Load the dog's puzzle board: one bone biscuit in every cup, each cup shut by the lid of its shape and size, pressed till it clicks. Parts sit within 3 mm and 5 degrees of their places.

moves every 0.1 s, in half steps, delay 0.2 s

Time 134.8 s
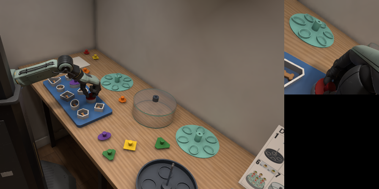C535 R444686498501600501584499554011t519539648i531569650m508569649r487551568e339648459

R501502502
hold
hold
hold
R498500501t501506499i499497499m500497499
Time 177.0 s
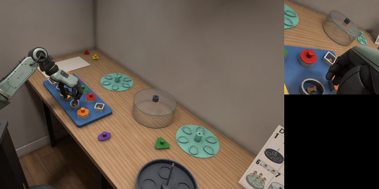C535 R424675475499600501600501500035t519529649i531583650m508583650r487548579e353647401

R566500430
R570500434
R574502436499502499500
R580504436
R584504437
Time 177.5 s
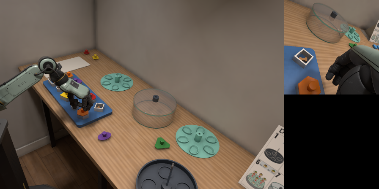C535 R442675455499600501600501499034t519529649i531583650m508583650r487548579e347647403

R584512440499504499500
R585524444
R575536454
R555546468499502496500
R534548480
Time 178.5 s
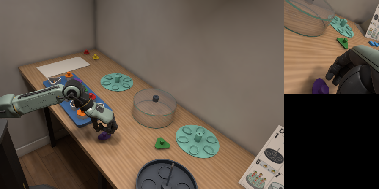C535 R472689433500600500600500496034t519529649i531583650m508583650r487548580e359648412

hold
R500512500t500505500i500497500m500496500
R500526500t500506500i500496500m500495500
R501528501t500506500i500495500m500495500
R501522501t500505500i500495500m500495500
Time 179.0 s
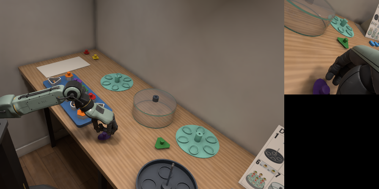C535 R472690433500600500600500496033t519530649i531582650m508582650r487548580e359648412

R500512500t500505500i500495500m500495500
Rt500505500i500495500m500495500
Rt500505500i500495500m500495500
Rt500503500i500495500m500495500
Rt500504498i499499499m500499499
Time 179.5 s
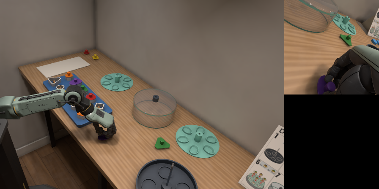C535 R472695433500600500600500496016t519539649i531575650m508574650r487548580e359648412

Rt501509497i499497499m500497498r500500498
Rt501515495i499495498m500495497r500500496
R500500500i499493498
Rm499494498r500500496
Rt501513496r500500497
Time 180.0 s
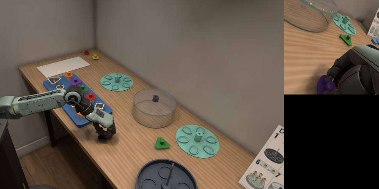C535 R473695433500600500600500496012t520541648i531573650m508572650r487548578e358648412

Rr500500497
Rr500501497
hold
Rr500501497
R500496500
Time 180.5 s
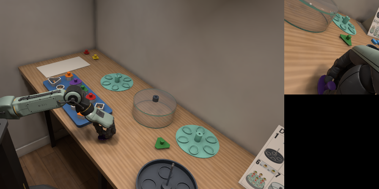C535 R473695433500600500600500496011t520542648i531573650m508571650r487549572e358648412

R501482501500498500500r500501497
R501466507500494500500
R503454531500482500500
R504452558500470500500r499501499
R505458576500466500500
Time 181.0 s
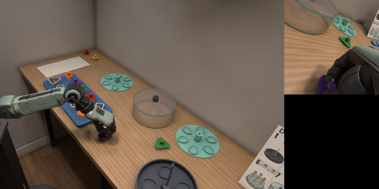C535 R473691434500600500600500498011t520542648i531573650m508571650r487550568e359648412

R504468586500464500500
R498476589501464501500
R492480592501464501500
R482484590501464501500
R472488586501462501500
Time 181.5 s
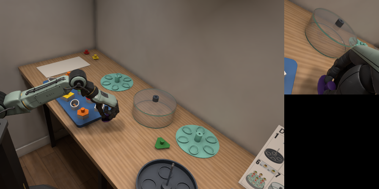C535 R473681454500600500596500529011t520542648i531573650m508571650r486551567e367647415

R456492577501462501500
R439494566501464501500
R425496549503464500500t500512496
R415498533503464500500
R409500519501464501500
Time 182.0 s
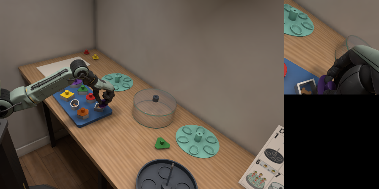C535 R463678477500600499580501560011t520542648i531573650m508571650r486551567e369647417

R405500509501464501500
R407502502501464501500
R410504496500464503500
R419506495500468503500
R434512495501474501500
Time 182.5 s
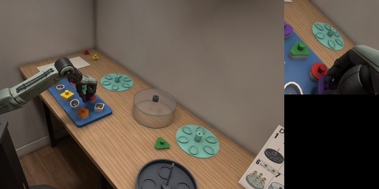C535 R439677482501600500555500584011t519542648i531573650m508571650r486551567e357648411

R460520497500484503500
R486526497499492501500
R497518500
R500506500501500501500
hold
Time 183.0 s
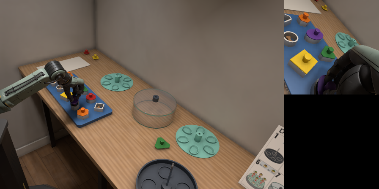C535 R425681481500600500537500593011t519542648i531573650m508571650r486551567e349647405

hold
hold
R500502500
R503506500500498500500
R503508500
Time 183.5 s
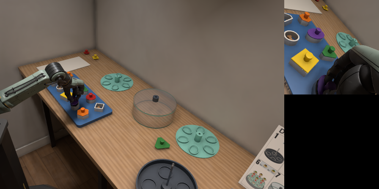C535 R424682481500600500536500593011t519542648i531573650m508571650r486551567e349647405

R500510500
R500510500t500512497i499492497m500494497
R500510500
R499512499
R499512499
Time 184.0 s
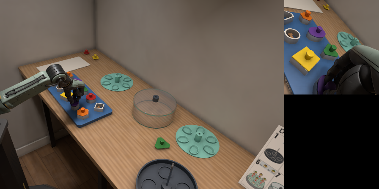C535 R425685481500600500536500593011t520542648i531573650m508571650r486551567e349647405

R499512499
R499518499
R499522499
R499526499t501513496i498494499m500495498
R501500501
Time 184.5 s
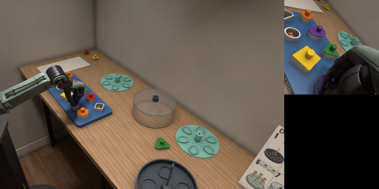C535 R425686481500600501536499593010t519542648i531572649m508571649r486551567e348647405

hold
hold
hold
hold
R500500500
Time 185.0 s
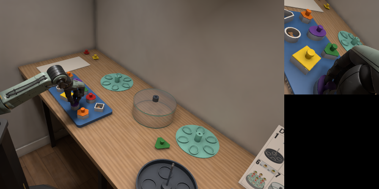C535 R425686481499600500536500593011t519542648i531572650m508571650r486551567e349647405

R499500499t501506498i500497499m500497499
R499498499t500501500i500500501m500499500
Rt500499500i500501500m500501500
Rt500499500
Ri500501499m500501499
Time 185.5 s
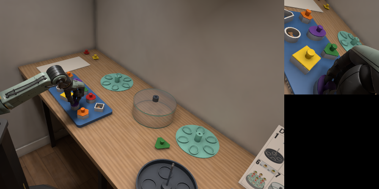C535 R425686481500600500536500593013t519541649i531573651m508572650r486551567e349647405

R500496500t500499500
R500488500t500495500i499505500m500505500r500500501
R500472500t500491500i499508499m500509499r500498506
R516460493500504500500t500491500i499510499m500510499r500499506
R545456481500512500500i500504500m500505500r501499506
R572464468500518500500t500497500r501499506
